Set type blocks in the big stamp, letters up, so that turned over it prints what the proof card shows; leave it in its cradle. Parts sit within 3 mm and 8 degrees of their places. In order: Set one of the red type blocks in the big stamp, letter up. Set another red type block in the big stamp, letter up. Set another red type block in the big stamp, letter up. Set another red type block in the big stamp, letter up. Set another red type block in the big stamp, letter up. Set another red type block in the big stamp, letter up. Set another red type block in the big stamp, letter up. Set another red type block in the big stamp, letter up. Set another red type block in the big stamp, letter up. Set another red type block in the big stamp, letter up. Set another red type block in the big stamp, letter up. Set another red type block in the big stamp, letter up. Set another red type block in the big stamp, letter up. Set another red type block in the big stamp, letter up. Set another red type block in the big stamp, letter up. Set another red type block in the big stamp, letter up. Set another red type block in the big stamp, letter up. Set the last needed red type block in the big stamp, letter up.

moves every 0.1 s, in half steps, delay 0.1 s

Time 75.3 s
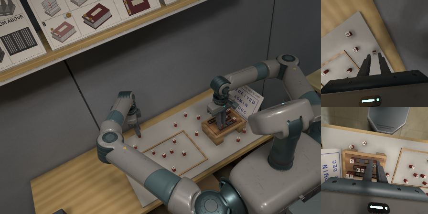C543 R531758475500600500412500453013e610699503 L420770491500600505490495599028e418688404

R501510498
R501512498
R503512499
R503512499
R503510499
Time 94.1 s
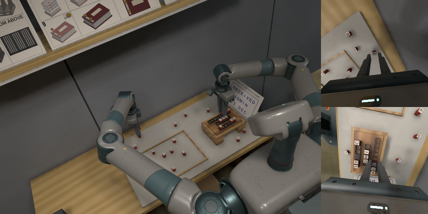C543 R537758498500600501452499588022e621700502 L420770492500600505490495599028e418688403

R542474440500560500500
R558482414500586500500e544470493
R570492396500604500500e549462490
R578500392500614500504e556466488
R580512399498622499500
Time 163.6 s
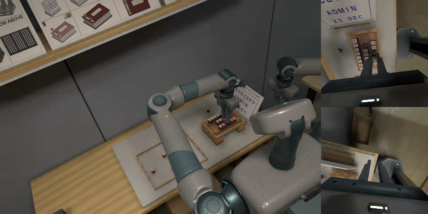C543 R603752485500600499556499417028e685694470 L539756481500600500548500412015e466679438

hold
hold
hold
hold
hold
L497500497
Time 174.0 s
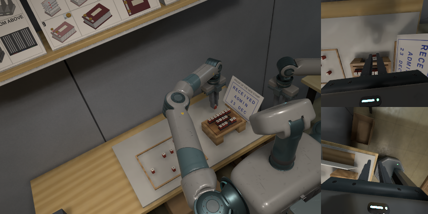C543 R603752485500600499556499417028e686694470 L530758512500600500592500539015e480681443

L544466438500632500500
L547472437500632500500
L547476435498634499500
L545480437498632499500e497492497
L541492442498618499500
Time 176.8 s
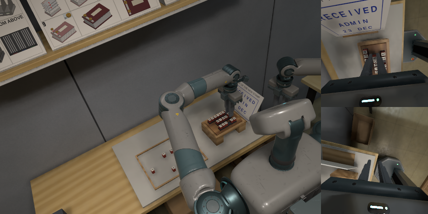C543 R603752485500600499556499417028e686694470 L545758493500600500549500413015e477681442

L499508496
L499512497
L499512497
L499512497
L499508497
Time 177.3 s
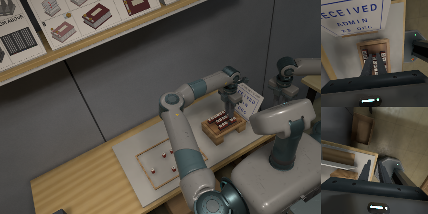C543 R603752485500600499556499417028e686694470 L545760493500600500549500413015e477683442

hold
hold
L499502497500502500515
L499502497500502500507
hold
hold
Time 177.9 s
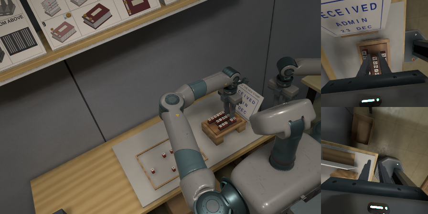C543 R603752485500600499556499417028e686694470 L544761493500600500548500412022e477683442

L499488496
L499474496
L499458496
L500444494
L504420487
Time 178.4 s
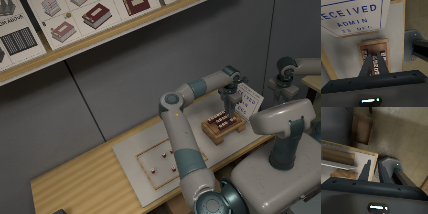C543 R603752485500600499556499417028e686694470 L544757493499600500548500412022e477680442

L509386478
L511370472
L511380472
L507412477500500500540
L502448486498500499540
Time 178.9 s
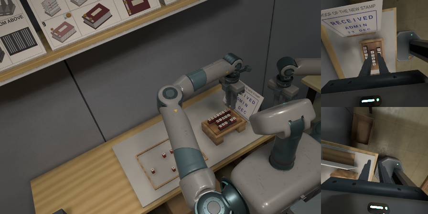C543 R603752485500600499556499417028e686694470 L546736489500600501548501412022e477668439

L500476492498500499540
L499490496498500499540
L499496496500500500533
hold
hold
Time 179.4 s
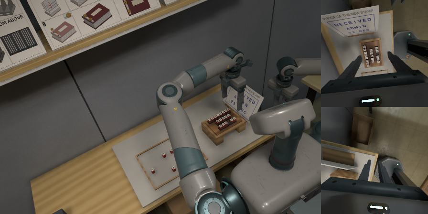C543 R603752485500600499556499417028e686694470 L546732488500600500548500412100e477667438

L499498497
hold
hold
hold
hold
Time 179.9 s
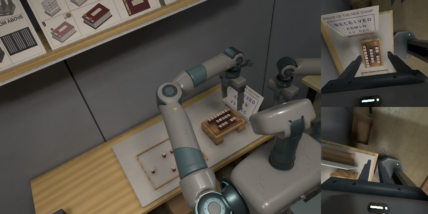C543 R603752485500600499556499417028e686694470 L546732488500600500548500412100e477667438

hold
hold
hold
hold
hold
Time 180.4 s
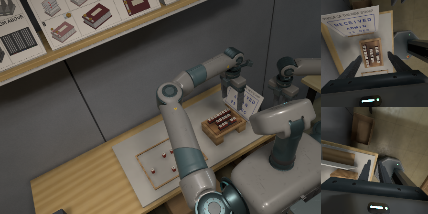C543 R603752485500600499556499417028e686694470 L546732488500600500548500412100e477667438

done
